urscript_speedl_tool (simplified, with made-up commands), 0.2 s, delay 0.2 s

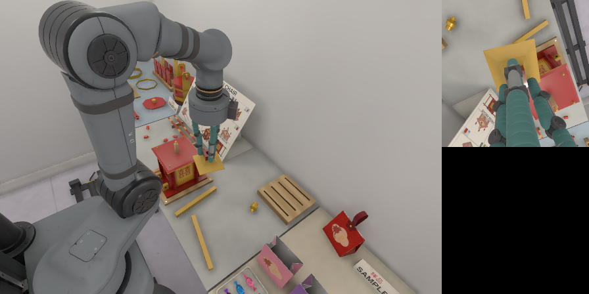R -13 480 470, 0 100 0, -64 0 -76, 33. Base. Camera 1505, 4 70 72, 100 -5 0

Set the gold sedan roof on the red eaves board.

speedl(in_tool([-0.118, -0.011, 0.001, 0.00, 0.00, -0.19]), a=5)
rq_move(200)
set_base([0.000, 0.000, 0.00])
